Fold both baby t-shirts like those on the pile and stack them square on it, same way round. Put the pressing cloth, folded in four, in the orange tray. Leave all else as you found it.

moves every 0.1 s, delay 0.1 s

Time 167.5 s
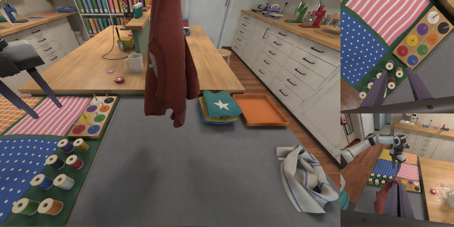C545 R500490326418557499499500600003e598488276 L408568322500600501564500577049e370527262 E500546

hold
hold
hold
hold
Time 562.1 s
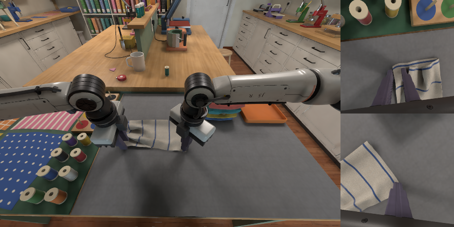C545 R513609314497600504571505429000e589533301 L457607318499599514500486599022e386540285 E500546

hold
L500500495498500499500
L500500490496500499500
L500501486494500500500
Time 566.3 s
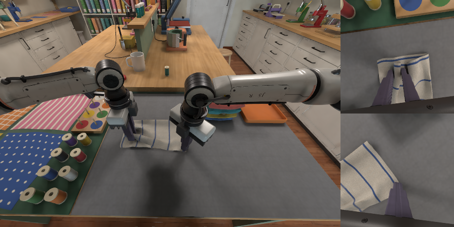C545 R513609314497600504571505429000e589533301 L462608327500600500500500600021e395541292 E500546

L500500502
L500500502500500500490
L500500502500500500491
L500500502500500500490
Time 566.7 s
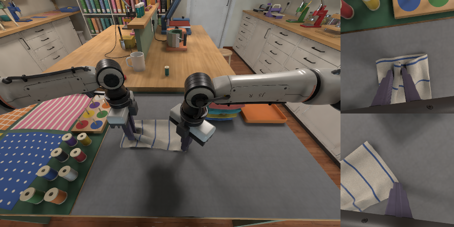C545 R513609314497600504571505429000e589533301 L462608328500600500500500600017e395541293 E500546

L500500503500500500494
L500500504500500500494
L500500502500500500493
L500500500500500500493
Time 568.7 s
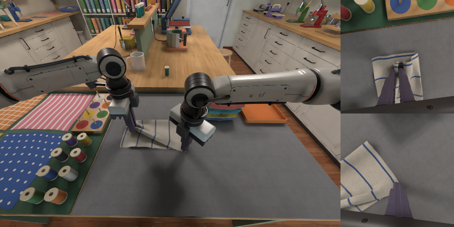C545 R513609314497600504571505429000e589533301 L463602332500600500500500600009e398538295 E500546

L501491501
L502492501
L501495501
hold
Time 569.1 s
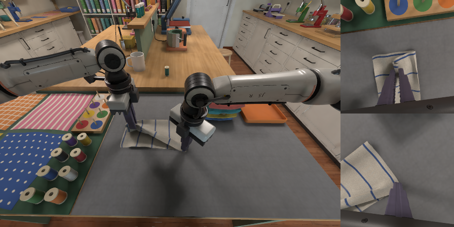C545 R513609314497600504570505429000e589533301 L464598333500600500500500600009e399536295 E500546

hold
hold
hold
L499502498501499501500
L498503496503499500500
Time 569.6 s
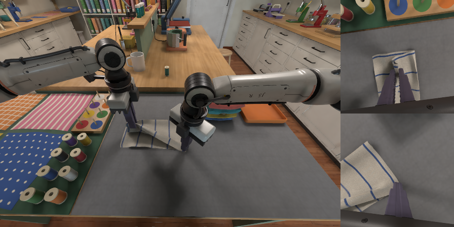C545 R513609314497600504571505429000e589533301 L464598333499600501500499600009e399536295 E500546

L497505495504500500500
L497506494505500500500
L497507492505500500500
L497507491505500500500
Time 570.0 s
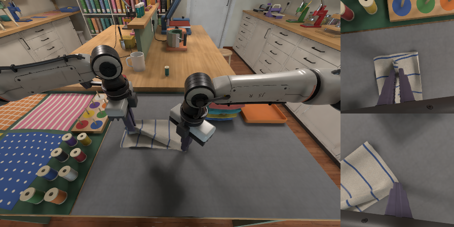C545 R513609314497600504571505429000e589533301 L462601330500600509499491600009e395538292 E500546

L497507491505500500500e490499493
L497507491505500500500
L498506491505500500500
L498507490504500500500
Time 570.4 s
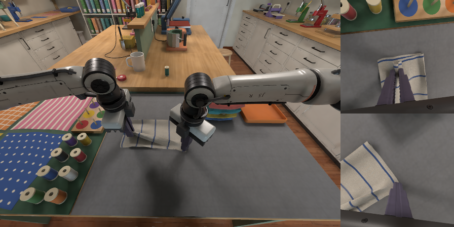C545 R513609314497600504571505429000e589533301 L461604326500599517499483599009e391538289 E500546

L498507490504500500500
L499507489504500500500
L499506491504500500500
L499505493503500500500
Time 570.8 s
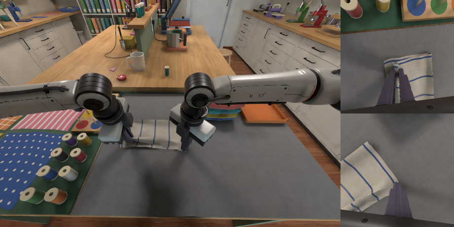C545 R513609314497600504571505429000e589533301 L461606321500597523499477597009e388539287 E500546

hold
hold
L500500500
hold
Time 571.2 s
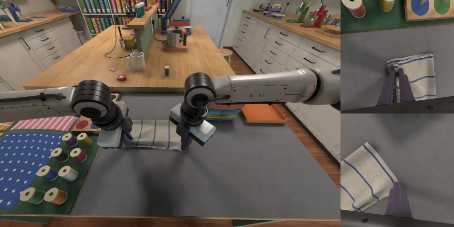C545 R513609314497600504571505429000e589533301 L460607320500597524500476597009e388540286 E500546

L500500500500500500509
L500499499
L499499497499500500510
L499498496498500500500
L500498496497500500521
L500498496497500500500
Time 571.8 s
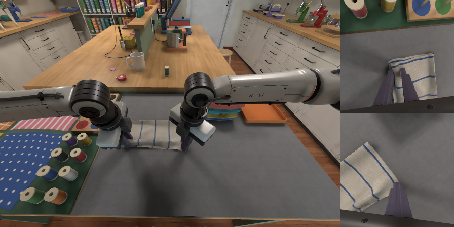C545 R513609314497600504571505429000e589533301 L460606319500598522500478598029e387540286 E500546

L500498495497500500509
L500498495
L500499496498500500500
hold
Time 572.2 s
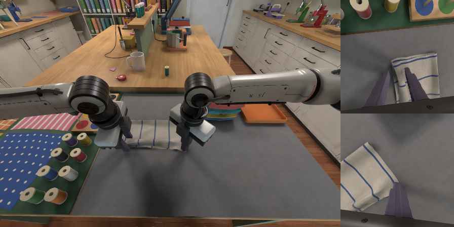C545 R513609314497600504571505429000e589533301 L460606317500598519500481598039e387539286 E500546

hold
hold
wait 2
L501495500498501500500
L501490499495501500500
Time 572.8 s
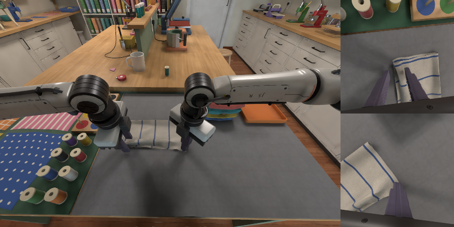C545 R513609314497600504571505429000e589533301 L460605316500599517500483599039e388539287 E500546

L501487498493501500500
L501486498492502500500
L503486501494504500500
L503486503496507500500
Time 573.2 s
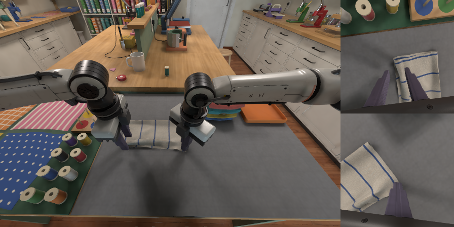C545 R513609314497600504571505429000e589533301 L461599316500600507503493600039e390536288 E500546

L503487505498509500500
L504488507498509501500
L505488508498509501500
L505489509498509500500
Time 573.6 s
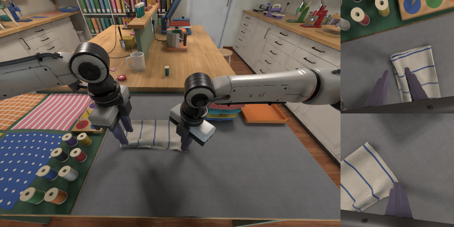C545 R513609314497600504570505429000e589533301 L463594318500600503516497599039e393534291 E500546

L505492509498508500500
L504494508498506500500
L502496505
hold
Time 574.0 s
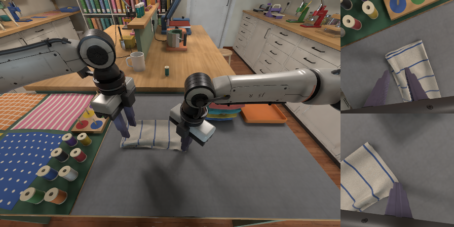C545 R513609314497600504571505429000e589533301 L464590322500600500526500597039e396533293 E500546

hold
hold
R500496500500499500500 L501501502500502500500
R500492500501497500500 L502501504500505500500
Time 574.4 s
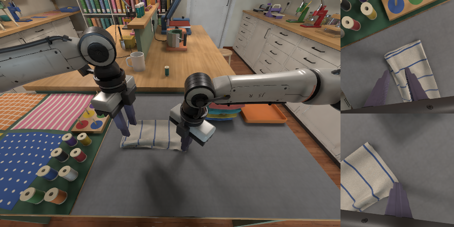C545 R513608314497600503571505430000e589533301 L465590322500600500527500596039e396533293 E500546

R500489501501496500500 L503500505500507500500e503498502
R500488501501496500510 L503500506499507500500e505497503
R501490501502495500506 L504500508499509500500e506499504
R501493500503494499508 L506500508499511500500e508499505
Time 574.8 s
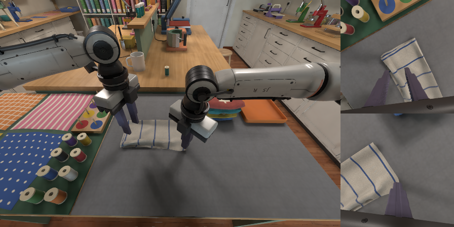C545 R513604314497600506576506435000e590531300 L466590325500600499538501592039e398532294 E500546

R500495501503493499500 L508500508499512499500
R500495501502493498509 L509500509499512499497
R500495501502493498500 L510501509499512500500
R500496501503493499503 L510501508499512500500
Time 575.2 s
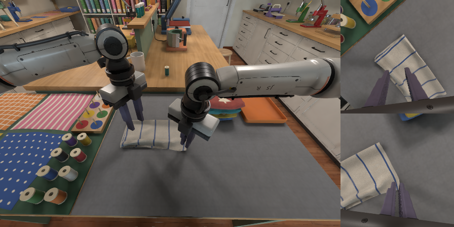C545 R513602315498600509582507443008e589529301 L470590329501600497555503584039e403532297 E500546

R501497500503493499500 L511500508500512499500
R501497501503493498503 L512500508500512499500
R500497501503493498500 L513500508499512499500
R500498501502493499503 L514500507499512499500
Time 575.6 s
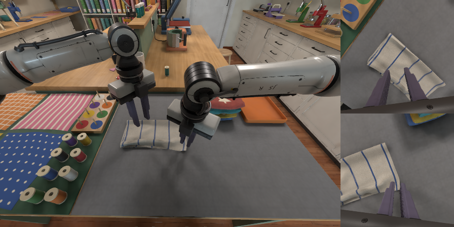C545 R514600315499599514588507453014e589527300 L475590332501600495569503572036e409533300 E500546

R500498501502493499500 L514500507499512500500
R500498501503493498503 L514500507499512500497
R500499501503493498500 L515500507499512499500
R500499501502493499500 L515500507500512499500
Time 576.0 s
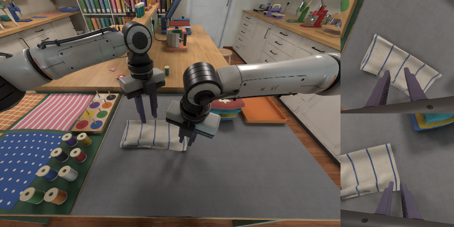C545 R514599315500598518593507463020e589526301 L481590335500600493582504558036e417533303 E500546

R500499500502493499500 L515500506500512499500
R500498500502492498504 L516500506499512499500
R500498501502492498500 L516501507499512499500
R501499501501493499500 L517502507499512499500
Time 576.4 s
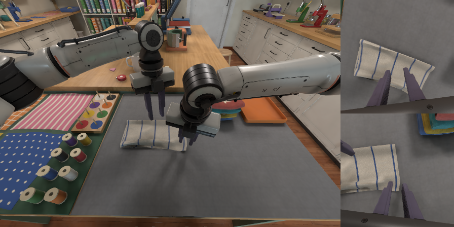C545 R514599316500598521597505474024e588526300 L488590338500600491591504542033e425533305 E500546

R501499501501493499500 L519503505500511499500
R500499501502493498505 L521505505500511499500
R500499501502493498500 L523507505500512499500e524499502
R500499501501493498500 L525508504499512499500
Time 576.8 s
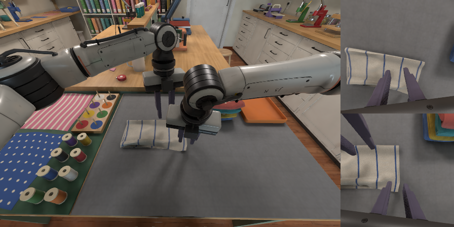C545 R514598316500597523599503485029e589525300 L498593341500599490597503525033e435534306 E500546

R500499501501493499500 L526508504499512498500
R500500501502493499503 L526509503500511498500
R500500501502493499500 L524508503500510499500
R500499501501495499500 L521507502500509499500
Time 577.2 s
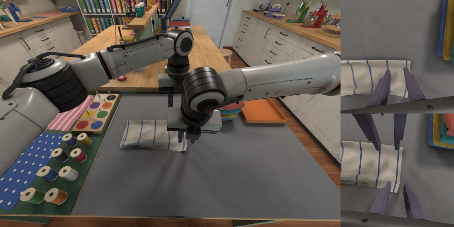C545 R514598316500597525600501496032e589525300 L509597342500599489600501508033e448535306 E500546

R501499501501496499500 L516506502500507499500
R500500500500497499500 L511504502500504499500
R500500500 L506502501500502500500
hold
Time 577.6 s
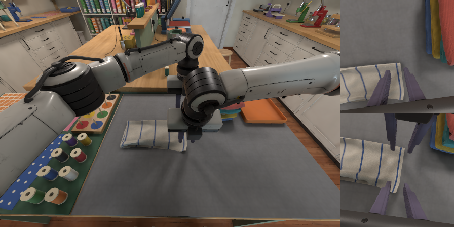C545 R514598317500597525600500500032e589525300 L514598343500599488600500500033e455536305 E500546

L500500500
hold
R500501500 L500501500
R499506500501500500500 L500506500
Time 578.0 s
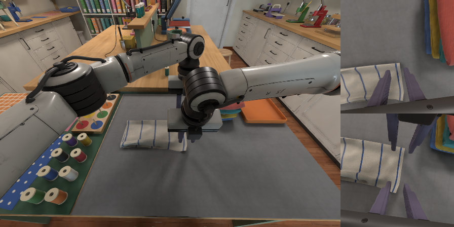C545 R514598317500597525600500500032e589525300 L514599343499599488600501500033e455536305 E500546

R499512500 L500512500500500499500
R499514500 L501514500
R499515500 L501514500
R498514500 L501514499
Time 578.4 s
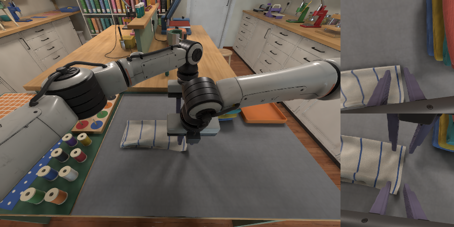C545 R514604317500597526600500500032e588528301 L514604343500599488600500500033e454540305 E500546

R499513500 L500513500
R500508500 L500508500
L500503500
R500500500
